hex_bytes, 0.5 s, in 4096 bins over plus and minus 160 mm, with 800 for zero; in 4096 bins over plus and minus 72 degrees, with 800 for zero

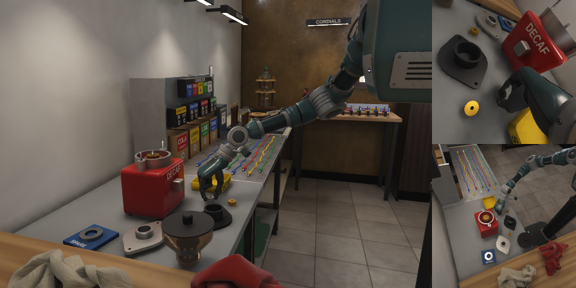R -22 426 964, -1 100 -1, -93 -1 -36, 11, tips 15 29 124, 15 64 125, 7 45 62, -10 43 56, -22 42 50. Base. Camera 1167, 0 25 97, 100 1 0

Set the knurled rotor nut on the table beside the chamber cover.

7F981155F8007F7828C6C7FB7708087F78948088007F98278047F581D7FB7F3821800800800
